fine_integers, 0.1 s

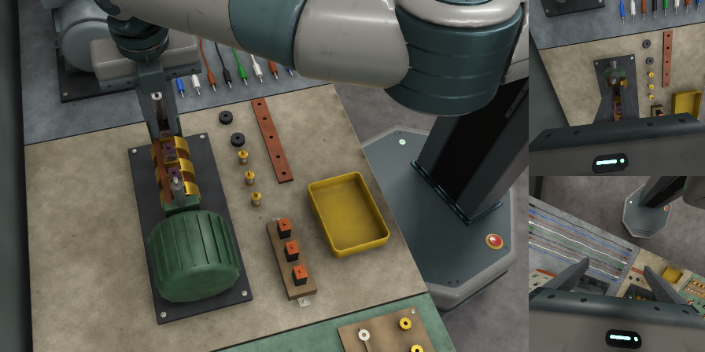R 323 -301 399, 0 0 -100, 0 100 0, 128. L 679 -101 142, 0 0 -100, -96 27 0, 15. Camera 809 380 763, -29 -45 -85, -85 52 2
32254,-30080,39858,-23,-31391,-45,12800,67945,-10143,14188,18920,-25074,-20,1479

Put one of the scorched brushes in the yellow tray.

32256,-30088,39854,-22,-31402,-29,12800,67932,-10149,14574,18910,-25072,-37,0
